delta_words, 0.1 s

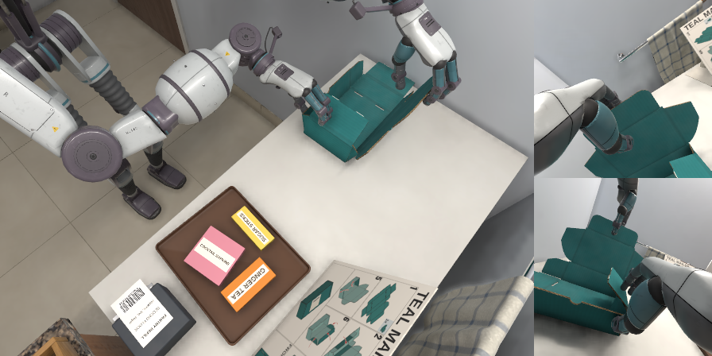R 125 734 568, 48 84 -23, 56 -50 -67, 63, tips 21 16 153, 30 100 155, 6 100 155. L 324 573 504, 14 98 -12, -71 18 68, 50, tips 21 -23 153, 30 -93 155, 6 -94 154. Base. Camera 820, 0 89 45, 100 0 0

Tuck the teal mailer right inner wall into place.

R right 3 tipaway 0 close 3t501501501i501498500m500500500 L left 27 up 7 away 31 tipnear 2 cw 3 tipright 1 open 1t500499500i500500500m500500500 B500500500
